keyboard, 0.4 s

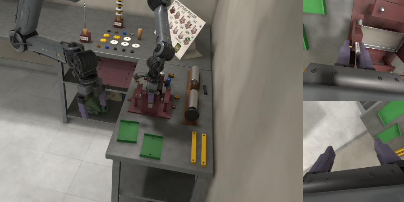R -146 801 920, 14 98 -10, 56 0 83, 94. L 99 979 1237, 1 100 0, 15 0 99, 20. Base. Camera 1084, 6 62 78, 99 -10 0

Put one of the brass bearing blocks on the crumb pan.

L> f16 x20
